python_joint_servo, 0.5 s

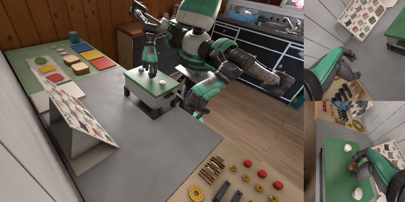R joints 133 28 -102 107 106 -50 18, 456 73 194, 0 0 -100, 49 87 0, 27, tips 11 27 124, 25 67 125, 6 69 125, -10 42 56, -22 42 51. L joints 107 89 -67 106 96 -79 3, 483 405 231, 0 0 -100, -97 26 0, 45, tips 15 -17 124, 24 -77 125, 6 -76 126, -10 -40 66, -21 -39 60. Torso joints 174. Base. Camera 905 668 638, -47 -60 -65, -82 57 7
right.servo_j([2.328, 0.495, -1.777, 1.864, 1.847, -0.881, 0.321])
right.gripper.move(0.027)
right.move_thumb(0.011, 0.027, 0.124)
right.move_index(0.025, 0.067, 0.125)
right.move_middle(0.006, 0.069, 0.125)
right.move_ring(-0.010, 0.042, 0.056)
right.move_little(-0.022, 0.042, 0.051)
left.servo_j([1.869, 1.561, -1.178, 1.856, 1.674, -1.380, 0.058])
left.gripper.move(0.045)
left.move_thumb(0.015, -0.017, 0.124)
left.move_index(0.024, -0.077, 0.125)
left.move_middle(0.006, -0.076, 0.126)
left.move_ring(-0.010, -0.040, 0.066)
left.move_little(-0.021, -0.039, 0.060)
torso.move(0.174)
base.move(0.000, 0.000, 0.000)

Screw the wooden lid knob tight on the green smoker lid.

right.servo_j([2.162, 0.486, -1.643, 1.726, 2.041, -0.999, -0.220])
right.gripper.move(0.031)
right.move_thumb(0.011, 0.024, 0.124)
right.move_index(0.025, 0.070, 0.125)
right.move_middle(0.006, 0.071, 0.125)
right.move_little(-0.021, 0.041, 0.051)
left.servo_j([1.867, 1.562, -1.180, 1.856, 1.673, -1.376, 0.058])
left.gripper.move(0.044)
left.move_index(0.023, -0.077, 0.125)
torso.move(0.175)
